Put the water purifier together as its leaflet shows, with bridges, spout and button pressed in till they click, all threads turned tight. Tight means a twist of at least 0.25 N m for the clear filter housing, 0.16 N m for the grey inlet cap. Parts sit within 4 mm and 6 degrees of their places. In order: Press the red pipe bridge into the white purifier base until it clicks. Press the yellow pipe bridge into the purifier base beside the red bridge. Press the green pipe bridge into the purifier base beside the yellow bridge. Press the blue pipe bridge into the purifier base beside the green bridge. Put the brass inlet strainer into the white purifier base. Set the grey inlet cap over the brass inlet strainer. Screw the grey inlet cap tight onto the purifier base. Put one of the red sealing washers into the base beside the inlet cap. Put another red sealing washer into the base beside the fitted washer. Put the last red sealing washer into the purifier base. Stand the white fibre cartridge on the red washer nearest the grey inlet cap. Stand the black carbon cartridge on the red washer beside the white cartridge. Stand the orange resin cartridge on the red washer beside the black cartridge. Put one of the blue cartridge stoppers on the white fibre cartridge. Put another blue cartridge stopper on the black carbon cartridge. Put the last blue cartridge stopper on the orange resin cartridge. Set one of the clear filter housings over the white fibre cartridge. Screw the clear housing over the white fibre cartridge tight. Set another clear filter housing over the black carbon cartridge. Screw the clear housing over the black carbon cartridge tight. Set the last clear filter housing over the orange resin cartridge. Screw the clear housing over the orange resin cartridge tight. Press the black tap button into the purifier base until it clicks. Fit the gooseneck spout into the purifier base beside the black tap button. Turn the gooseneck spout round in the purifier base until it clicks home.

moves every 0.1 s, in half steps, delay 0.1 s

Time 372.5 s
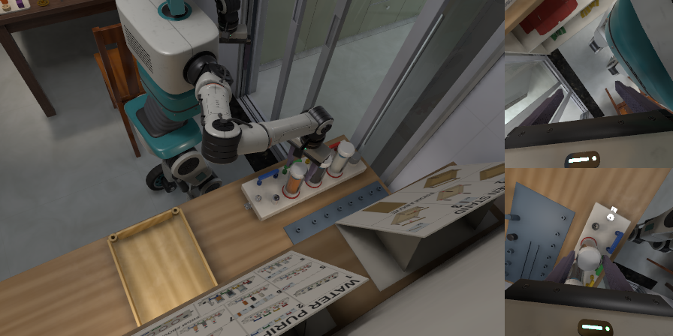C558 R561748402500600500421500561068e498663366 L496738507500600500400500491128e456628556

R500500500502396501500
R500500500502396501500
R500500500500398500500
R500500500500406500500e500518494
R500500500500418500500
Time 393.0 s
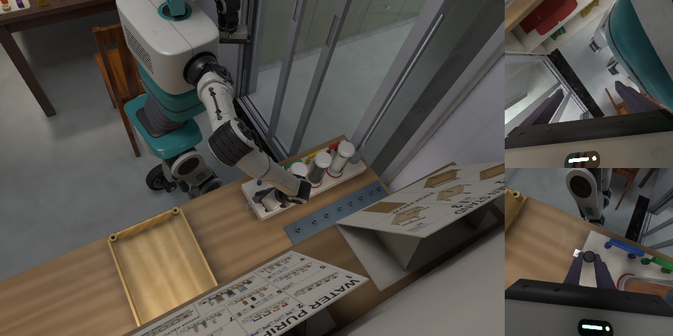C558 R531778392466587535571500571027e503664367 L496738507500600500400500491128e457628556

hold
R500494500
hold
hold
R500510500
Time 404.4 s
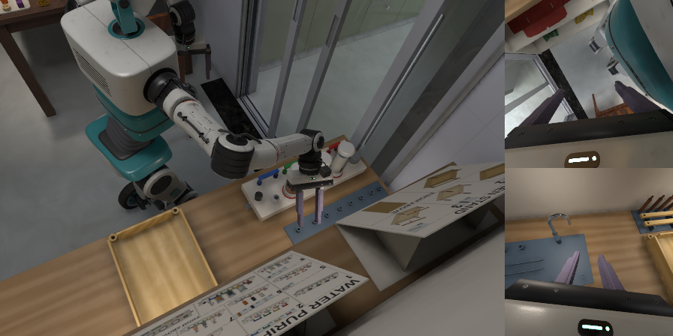C558 R568751357513579441402500479046e504664358 L462738488500600500403500478128e416628531

hold
R515488497497492500500
R532474496494482498500
R545462497491474495500
R554456496490468497500
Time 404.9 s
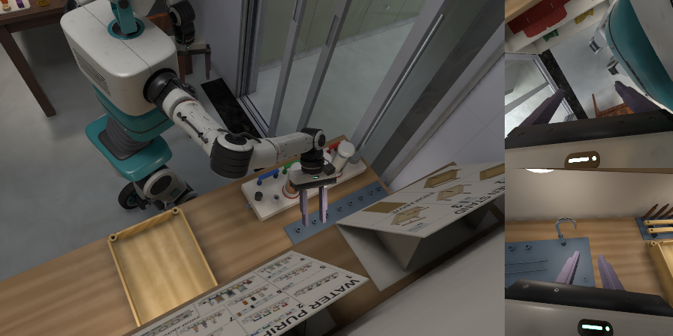C558 R572747357519578440404500471046e504664358 L462738488500600500403500478128e416628531

R558452497488466495500
R559452495490466494500
R558454497490466494500
R558458497491468492500
R555484492492470493500
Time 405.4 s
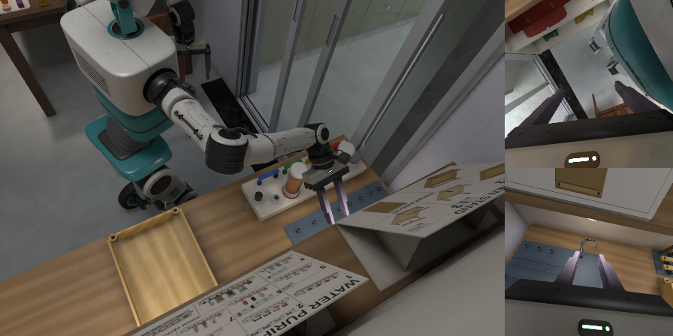C558 R588734356541570442418500442046e501660358 L462738488500600500403500478128e416628531

R548520484494476495500
R537558479495486496500
R522586477
R514598475e533544502
R512600476e530546502
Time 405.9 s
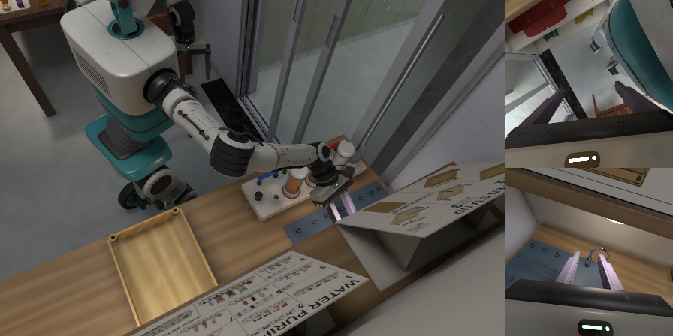C558 R598747350552566446428500431046e504663358 L462738488500600500403500478128e416628531

R514594478
R511586478
R509566484
R506544490
R502520494
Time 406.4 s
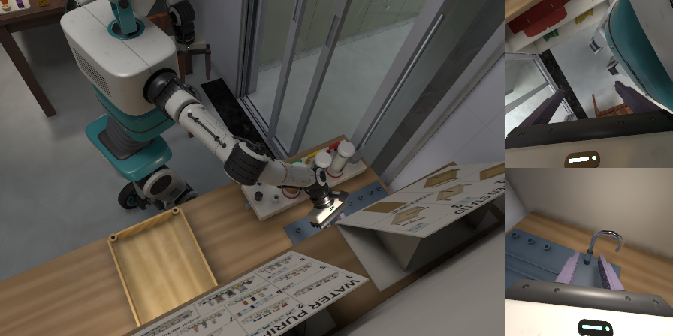C558 R601769345552566446427500431046e513675360 L462738488500600500403500478128e416628531

hold
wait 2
R500500500
R504506495
R510514488
R516522482
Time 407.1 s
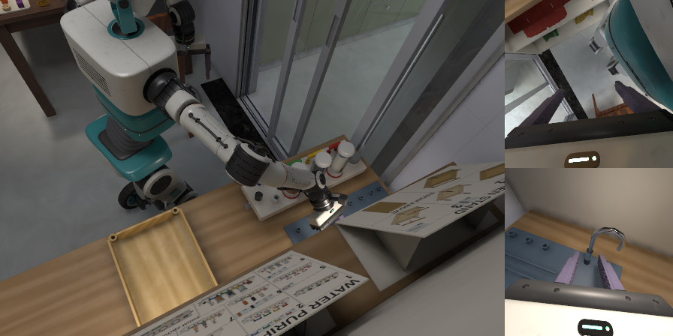C558 R602771344552566446427500431046e514677361 L462738488500600500403500478128e416628531

R520526477
R520526477
R517522483501498498500
R512514489
R505504494498500499500
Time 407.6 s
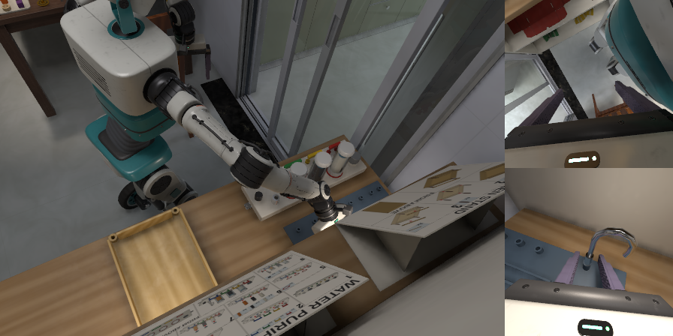C558 R606778339552566446428501431046e517682363 L462738488500600500403500478128e416628531

hold
R500500500
R500500500500500500460
R500500500500500500460
R500500500500500500460
R500500500500500500462
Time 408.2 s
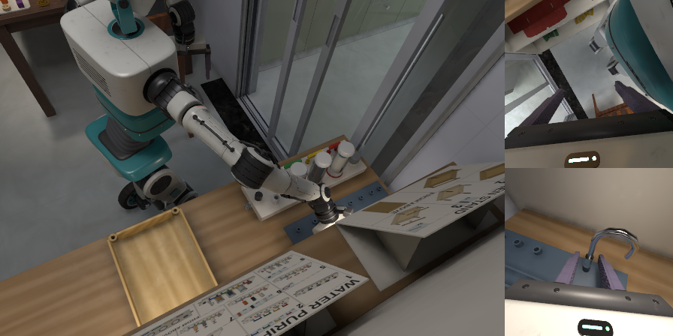C558 R607778338552566446428500431027e517683363 L462738488500600500403500478128e416628531

hold
hold
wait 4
R498480499
R498460499
R496442502
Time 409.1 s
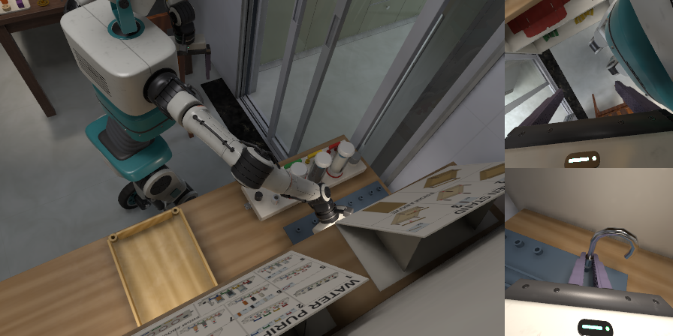C558 R607777338553566446428501431017e517682363 L462738488500600500403500478128e416628531

R491438508
R475438526
R461440546e463454484
R448442558e465460486
R444446562
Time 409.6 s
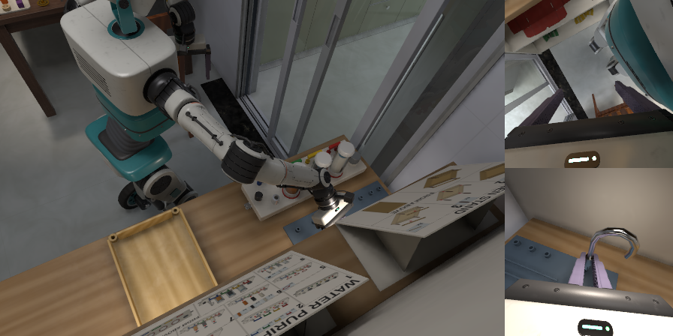C558 R602761343553566446428501431017e510671359 L462738488500600500403500478128e416628531

R442450564
R441452565
R440452567
R440450567502500501500
R441450568
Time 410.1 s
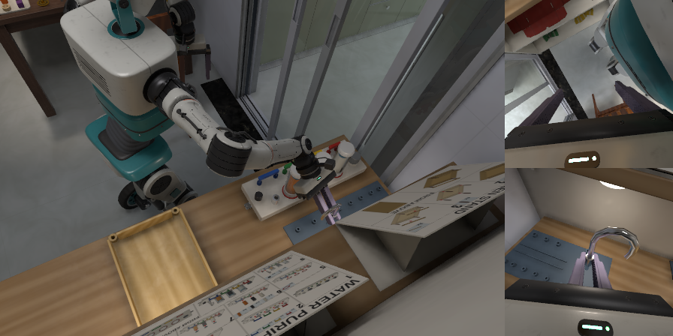C558 R586746361553565446428501431017e502661358 L462738488500600500403500478128e416628531

R443452567e485492495
R441452565e490498497
R441452565e497500500
R441450568e507506501
R443450567500500500500
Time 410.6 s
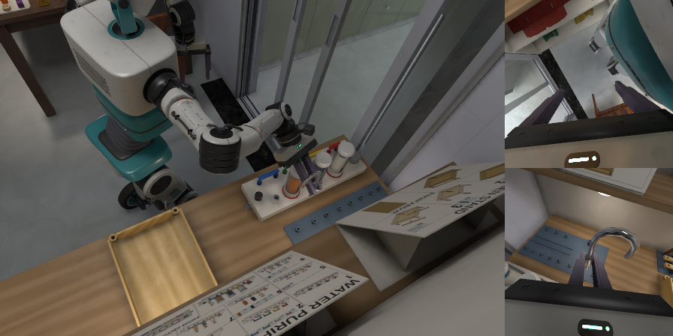C558 R570733379553566446428501430017e497658357 L462738488500600500403500478128e416628531

R445454564e522502511
R449458556e523480525
R461468546e518470528
R473480532e510470525
R487490515e504482514
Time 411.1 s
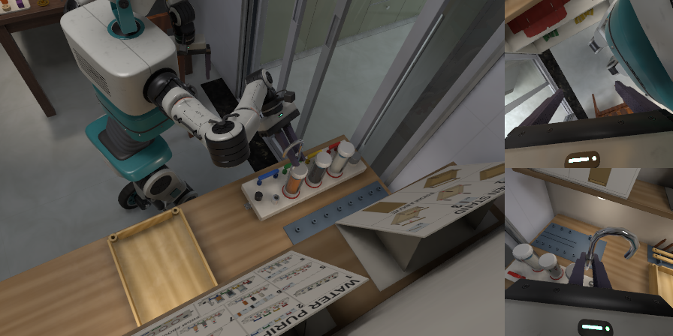C558 R555721394553565446428500430017e502655361 L462738488500600500403500478128e416628531

R498496506e500494503
hold
hold
R500500500
hold
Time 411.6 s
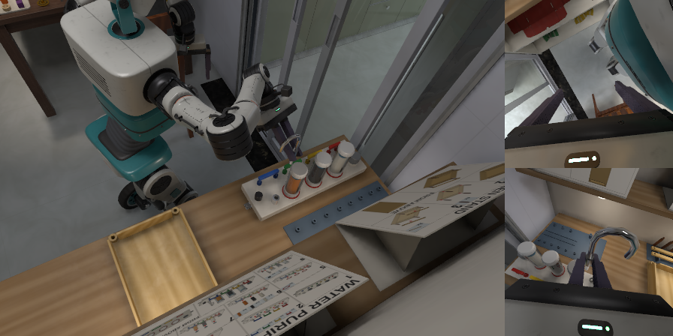C558 R554719397553566446428501430017e502653363 L462738488500600500403500478128e416628531

B501500498
B503500492
B505500483
B506500474
R500500497 B508500466
B511499458
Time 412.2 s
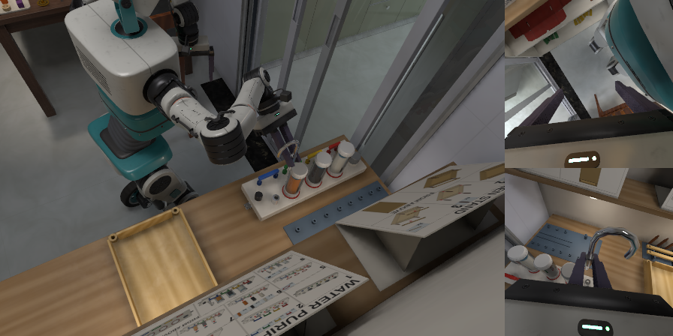C558 R552720390549566443424501435017e499653360 L465738487500600500401500483128e421628532

B513499450
B515499443
L501500498 B516499437
R498500499 B517499432
B518499427
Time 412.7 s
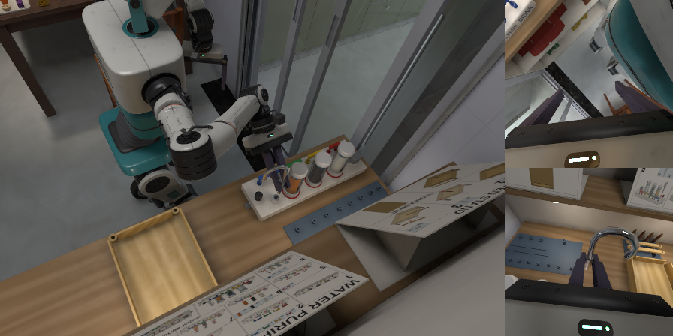C558 R541719367537566434412501452017e484653349 L478738480500600500400500505128e442628534

B519499424
B520499421
B521498419
R498500499 B521498419
B520498419
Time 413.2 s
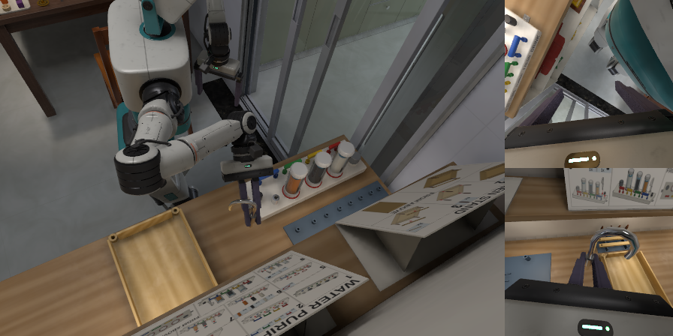C558 R519720339516566426402501480017e459653339 L491738466500600500406500534128e473628528

B520499420
B520499423
B519499426
B517499430
B516499435
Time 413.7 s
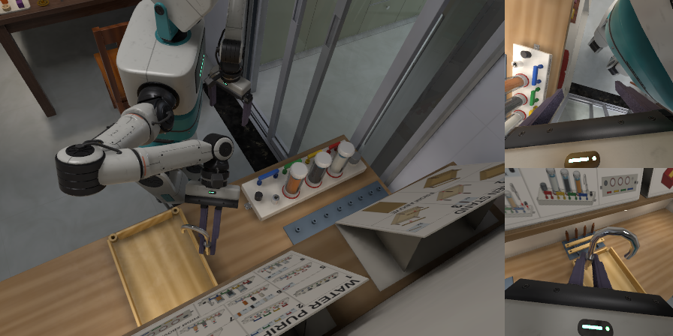C558 R487720318491566425401501512017e427652338 L501738447500600500422500562128e506628510

R500498500 B515499441
B513499448
B511499455
R500500500 B510500463
B508500471
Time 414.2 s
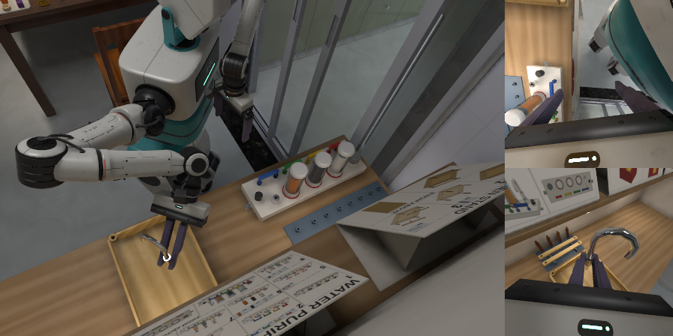C558 R466720311478566428404501530017e413652340 L503738436500600500434500575128e518628497

B505500480
R502500501 B503500488
R502500501 L499500502 B500500497
B497500506
B492500516
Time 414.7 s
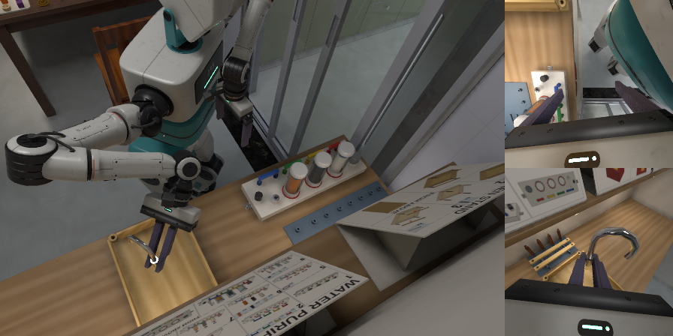C558 R461720310474566429406501535017e408653342 L504738432500600500438500578128e523628492

B488500524
B483499533
R502498501 B479499541
R502500501500498500500 B476499548
L500500503 B473499555
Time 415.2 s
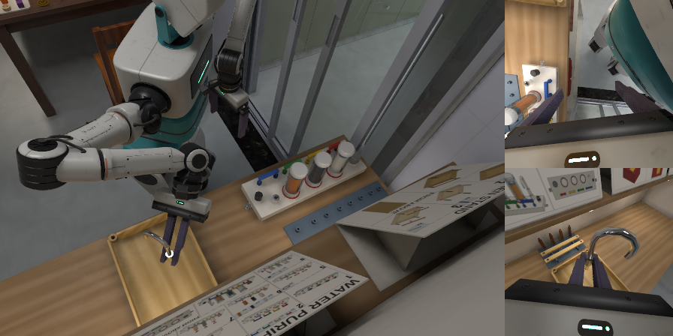C558 R471720315483566427403501523017e414653340 L499738441500600500429500570128e512628501

R500498500 B469498561
B466498567
R500500500 B464498572
B462497575
B461497578
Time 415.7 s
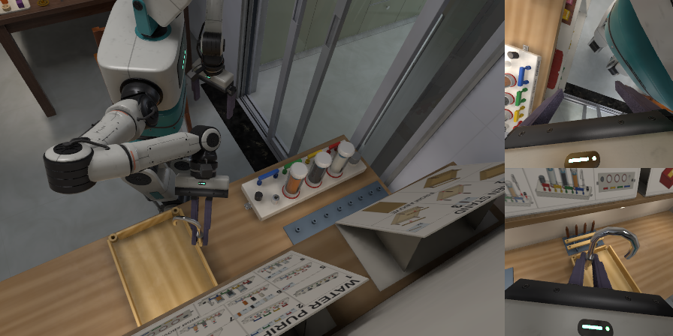C558 R489720328502566425400500498017e427653338 L484738458500600500414500550128e484628519

B460497580
R500500500 B459497581
B459497581
B460497580
B461497578
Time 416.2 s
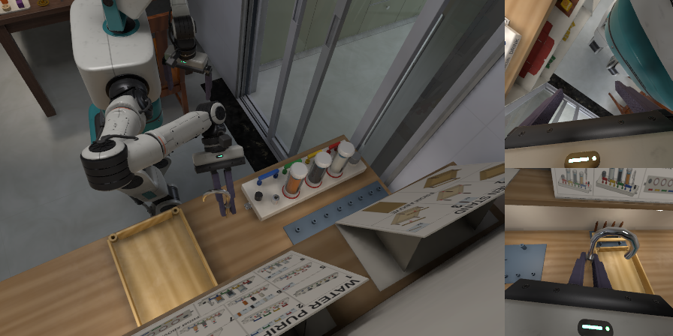C558 R506720350525566429405500467017e444653341 L462738473500600500402500522128e443628531

B462497575
B464498571
B467498566
B470498561
B473498554
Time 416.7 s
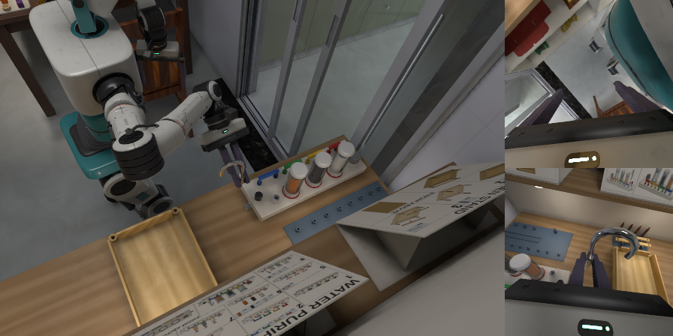C558 R515719373543566438418500443017e457653348 L439738479500600500400500494128e405628530

B477499547
R500500497 B480500540
B484500532
B488500523
L501500498 B493500514
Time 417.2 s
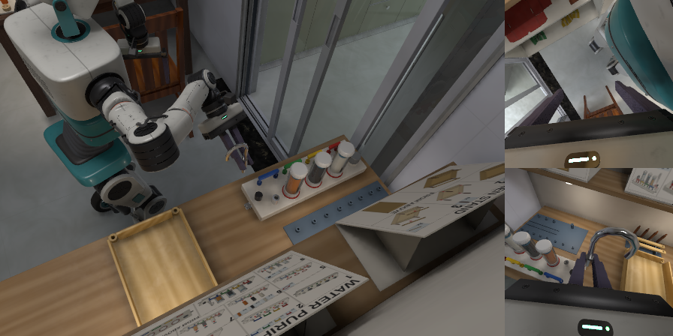C558 R517719387552566446428501431017e464653353 L425738480501600500402500479128e382628524

R501500498
R500500500
hold
hold
hold
R513516500500496500500e501490508
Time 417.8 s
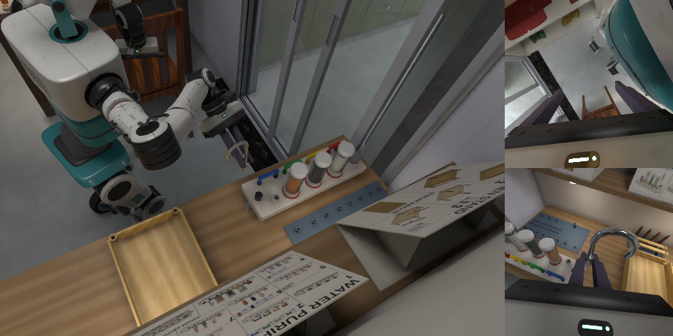C558 R517720388553566447429501430017e465653354 L424738480500600500403500477128e379628523

R526534501500494500500e505482515
R541552501500490500500e517496517
R553566503500486500500
R560574501500486500500
R561578502500484500500
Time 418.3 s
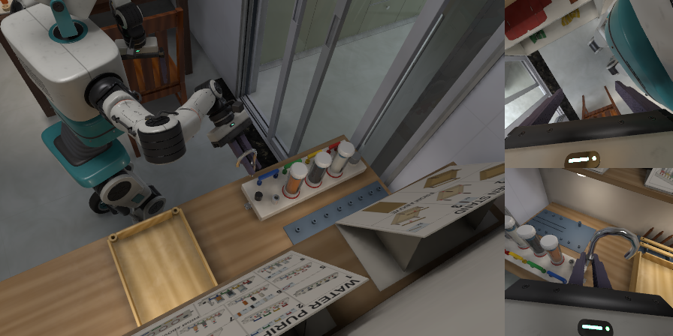C558 R525730389557566450434500425017e469652357 L424738480500600500403500477128e379628523

R563580504500484500500
R563580504500484500500
R560576504501484498500
R554568504501484498500
R541552504500488500500
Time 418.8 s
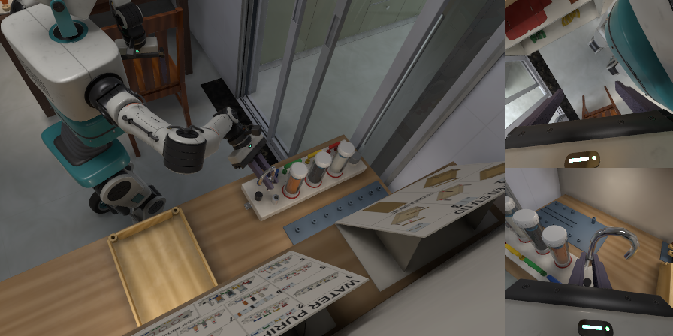C558 R542752389563565458445500417017e479665359 L424738480500600500403500477128e378628523

R527534502500492500500
R514516502
hold
hold
hold
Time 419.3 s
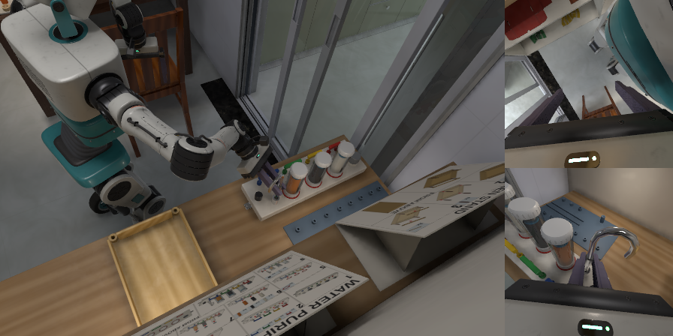C558 R549760389566565462450500413017e482671359 L424738480500600500403500477128e378628523

hold
R500512500
R500524500
R500532500
R500530500
R499528502
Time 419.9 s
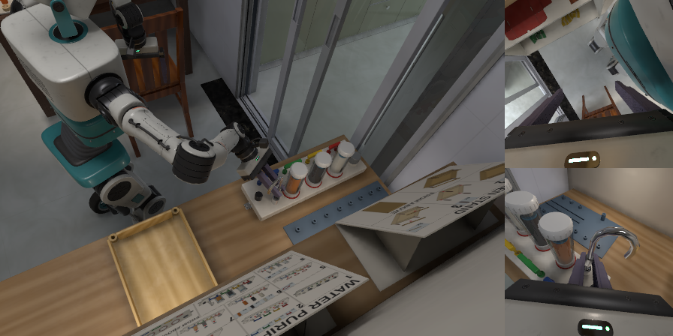C558 R549764389566565462450500413017e483675359 L424738480500600500403500477128e378628523

R499524502
R499516502502498501500
hold
hold
hold
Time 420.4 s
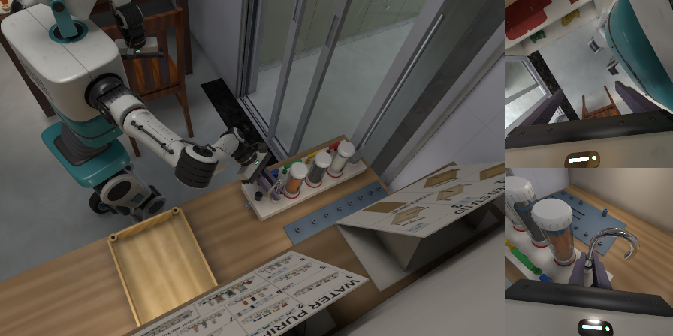C558 R549769389566566463451500413017e484679359 L424738480500600500403500477128e378628523

R499500502500500500518
hold
hold
hold
hold
hold
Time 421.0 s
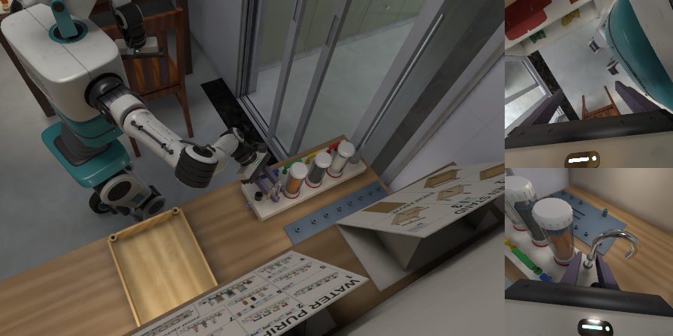C558 R549769390566566463451500413035e484679359 L424738480500600500403500477128e378628523

hold
hold
hold
R488486508
R472470518500502500511
R462456520503504500500
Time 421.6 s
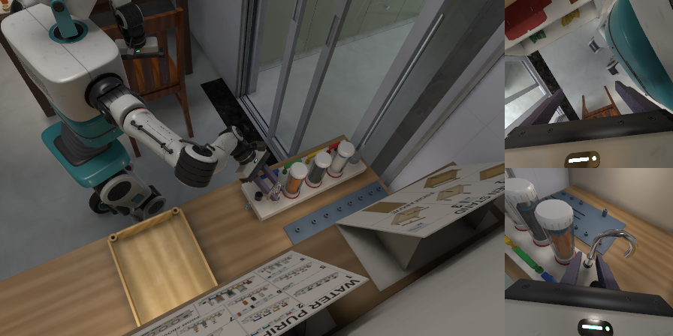C558 R547767391566566463451500413035e484678359 L424738480500600500403500477128e378628523

R462452517506512502500
R474452509512528508500
R486452501518542510500
R491448498522554514500
R489442498528562516500
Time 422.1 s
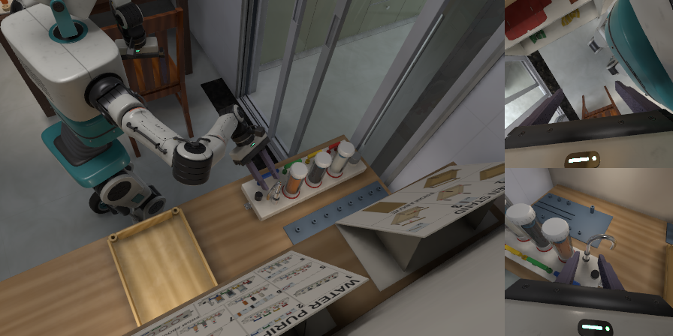C558 R539754393552573456431506428046e482674358 L424738480500600500403500477128e379628523

R487438500530564518500
R487440502527560515500
R490460502519544511500
R496478499510526506500
R497486495505518504500e506518505 Le500500500
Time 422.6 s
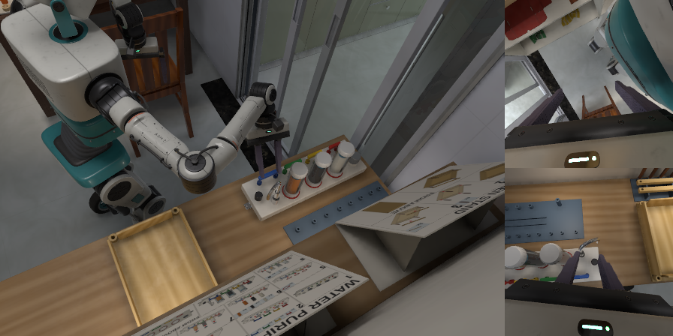C558 R537740394518589458404506472046e484685359 L424738480500600500403500477128e378628523

R497488497505516504500e503490505 Le500500500
R497488500506514502500
R499486504506514502500
R500486503506516502500
R499484502506516502500
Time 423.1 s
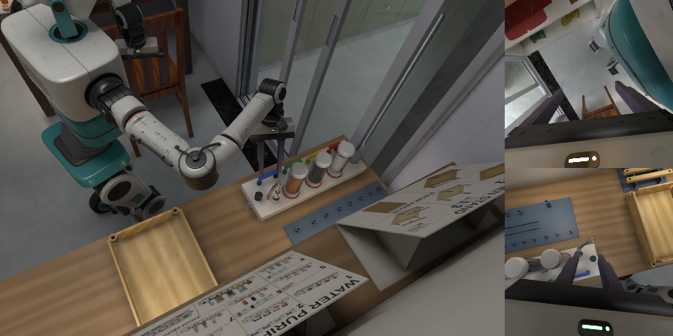C558 R536736394509591460401504487046e485682360 L424738480500600500403500477128e378628523

R503484500514530502500e494472500
R508480497526550501500e489460498
R518486494531562495500e484466491
R526500491532564490500e480476486
R532510488529564488500
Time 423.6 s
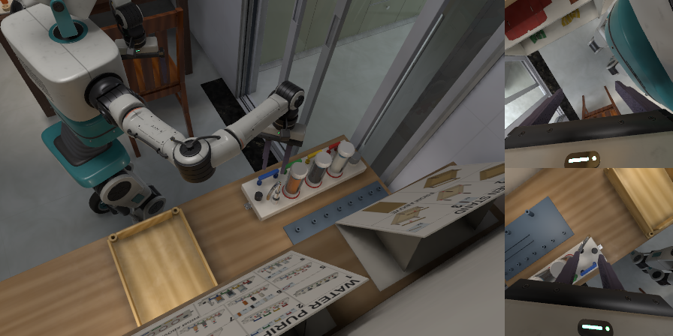C558 R539732393497598479404504529046e483673360 L424737480500600500403500477128e378628523

R533514486527564487500
R528538489523552488500
R521566491518538492500
R512572495510522495500
R504558498
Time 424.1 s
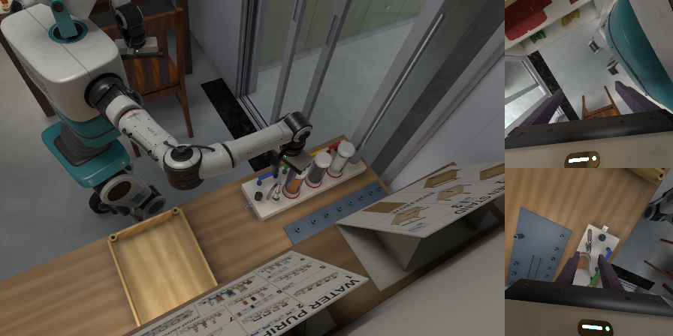C558 R546743390502600502429500571046e478673355 L424738480500600500403500477128e378628523

R500534500
hold
hold
hold
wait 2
Re499476507
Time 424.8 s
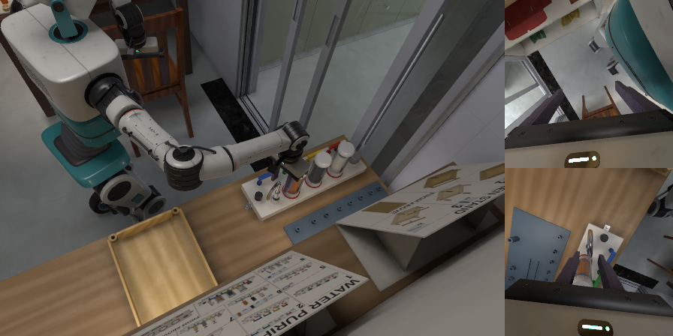C558 R546749390502600502430500571046e478674355 L424738480500600500403500477128e378628523

Re500454516
Re500448521
Re502450525
R500500500e501448530
Re501448533
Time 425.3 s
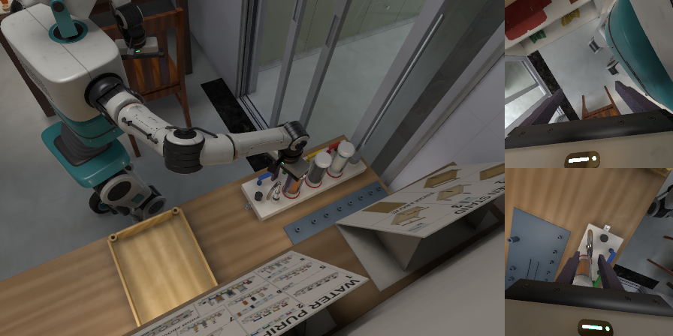C558 R546749390502600501430501571046e478663359 L424738480500600500403500477128e379628523

Re503452537
Re503454539
Re505458544
Re505464541
Re503478527
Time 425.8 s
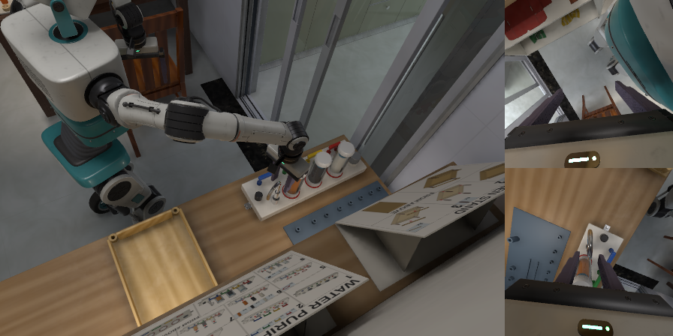C558 R546749390502600501430501571046e479650369 L424738480500600500403500477128e379628523

hold
hold
R500504500
R500518500
R500536500
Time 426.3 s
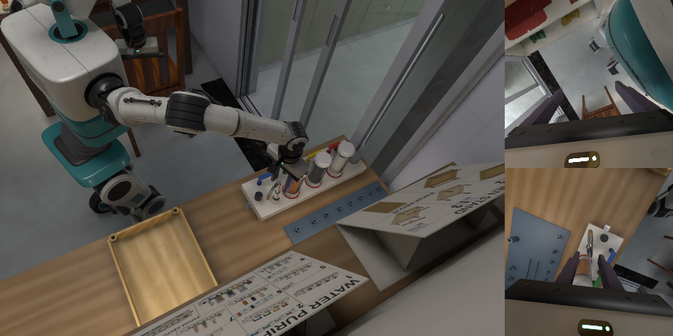C558 R546750390502600502430501571046e480647373 L424738480500600500403500477128e379628523

R499550502
R499554502
R500554503502498501500
R502554501
R501548498
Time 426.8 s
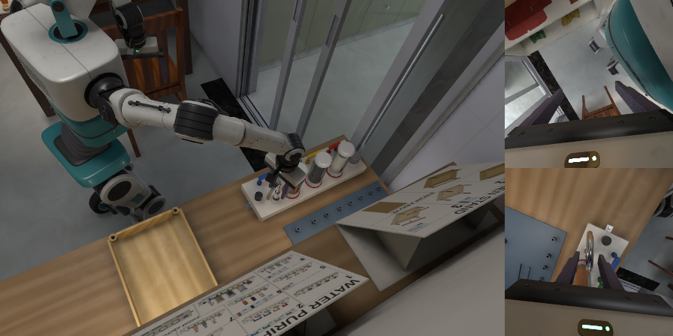C558 R546764391501600502429499571046e484654372 L424738480500600500403500477128e379628523

R500538500
R500520503
R500508500
hold
R500500500500500500460
R500498500500500500460
